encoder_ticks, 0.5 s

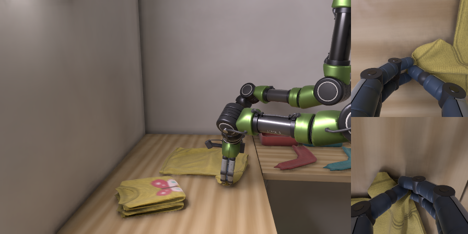R joints 30 -3 92 33 -65 122, 461 -376 24, 0 -1 -100, -94 -35 0, 0, tips 0 -10 142, 12 -6 142, -12 2 147. L joints -22 -4 93 37 -71 103, 431 19 24, 10 0 -99, 0 -100 0, 0, tips 0 6 145, 12 -3 147, -12 -3 146. Torso joints 706. Base. Camera 283 991 467, 31 -92 -23, -95 -31 -3
2385,2015,3094,2420,1313,3437,0,0,-10,142,12,-6,142,-12,2,147,1799,2001,3108,2466,1242,3222,0,0,6,145,12,-3,147,-12,-3,146,706,0,0,2048

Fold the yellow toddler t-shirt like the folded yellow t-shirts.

2384,2014,3093,2420,1316,3436,16,0,-23,145,12,18,146,-12,21,146,1800,2000,3108,2465,1242,3220,0,0,-22,126,12,22,132,-12,19,133,706,0,0,2048
